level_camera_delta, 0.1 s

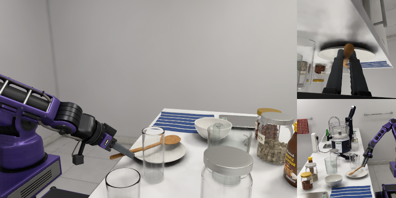R -69 332 643, 58 66 48, -61 -4 79, 11. Camera 378, 0 23 97, 100 2 0

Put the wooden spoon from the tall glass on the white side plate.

R500514500500500500489
